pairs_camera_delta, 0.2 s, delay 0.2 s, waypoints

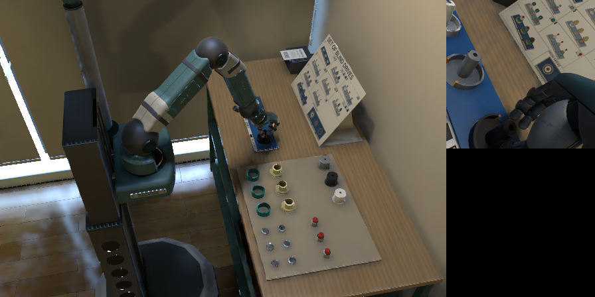R 180 -66 1963, 2 69 73, 78 -47 42, 28, tips 15 26 125, 24 70 126, 6 69 125. Base. Camera 1434, -1 -69 -72

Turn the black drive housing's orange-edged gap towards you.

position x=+44 y=+1 z=+3 rotation rx=+2.2 ry=+3.9 rz=+0.1 grip=+35 thumb thumb_x=+0 thumb_y=-18 thumb_z=+0 index index_x=+0 index_y=+16 index_z=+0 middle middle_x=+0 middle_y=+18 middle_z=+0 | base forward=+0 left=+0 turn_left=+0.0
